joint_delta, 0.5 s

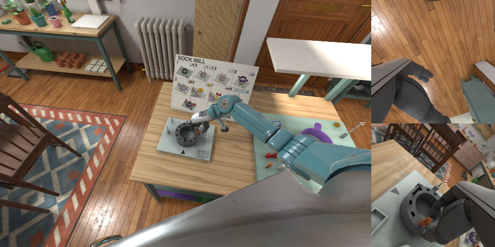R joints 22 29 -25 76 62 -59 -49, 467 -231 871, -1 0 -100, 58 82 0, 16, tips 15 25 124, 15 68 126, 6 43 73. L joints -45 15 -1 66 2 -56 -1, -258 381 718, -95 20 -25, -27 -9 96, 96, tips 15 12 123, 21 -106 124, 4 -106 125. Torso joints 457. Base. Head -21 54. Camera 96 -26 1504, 55 -21 -81, -36 -93 0

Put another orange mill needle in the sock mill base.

R490550517607513443555501t500499500i500499500m500500500
